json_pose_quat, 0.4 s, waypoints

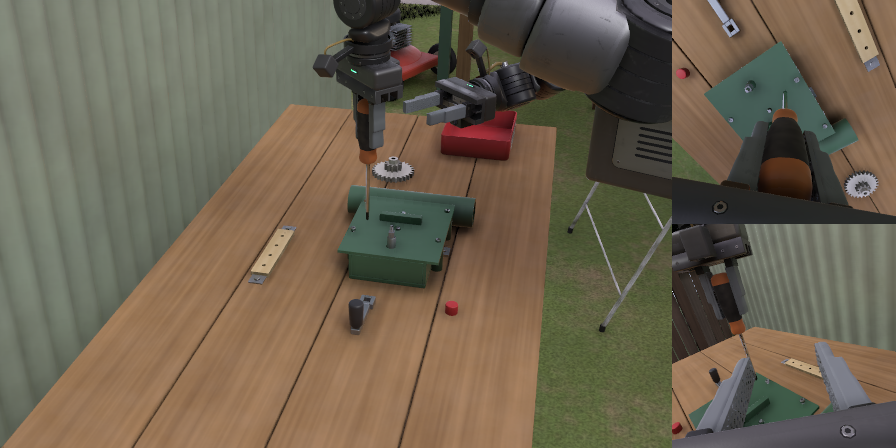R 500 -125 192, 40 92 0, 92 -40 0, 54. L 491 64 220, -1 -3 -100, 89 -46 0, 29. Base. Camera -101 1060 721, 48 -73 -49, -84 -54 -1
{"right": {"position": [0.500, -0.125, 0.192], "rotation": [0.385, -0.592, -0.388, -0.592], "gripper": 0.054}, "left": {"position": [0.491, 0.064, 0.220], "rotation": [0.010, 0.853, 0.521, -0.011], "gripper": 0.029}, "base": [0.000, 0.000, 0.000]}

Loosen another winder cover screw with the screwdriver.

{"right": {"position": [0.500, -0.125, 0.191]}, "left": {"position": [0.467, 0.057, 0.222], "rotation": [0.000, 0.994, 0.109, -0.016], "gripper": 0.000}}
